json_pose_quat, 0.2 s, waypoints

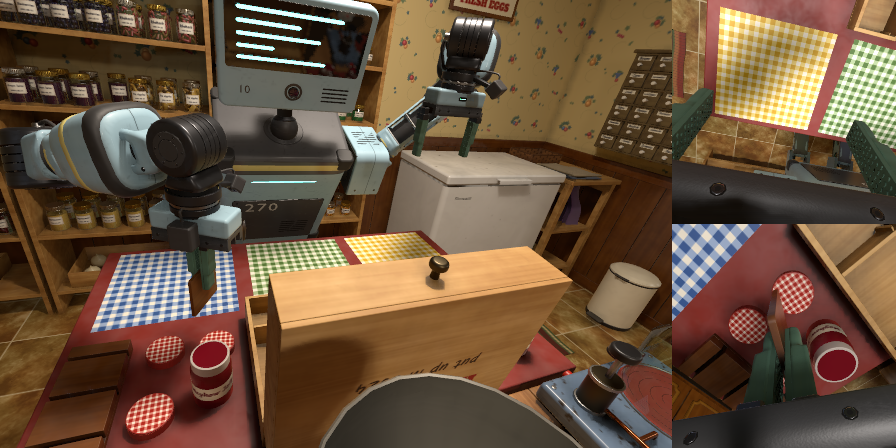R 541 -196 147, 0 1 -100, 47 88 1, 4. L 408 287 321, 0 0 -100, 0 -100 0, 110. Base. Camera 978 -168 468, -83 34 -45, 32 94 11
{"right": {"position": [0.541, -0.196, 0.147], "rotation": [0.001, -0.242, -0.970, -0.005], "gripper": 0.004}, "left": {"position": [0.408, 0.287, 0.321], "rotation": [0.000, -1.000, 0.000, 0.000], "gripper": 0.110}, "base": [0.000, 0.000, 0.000]}

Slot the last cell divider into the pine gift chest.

{"right": {"position": [0.533, -0.172, 0.147], "rotation": [0.002, -0.165, -0.986, -0.004], "gripper": 0.000}}
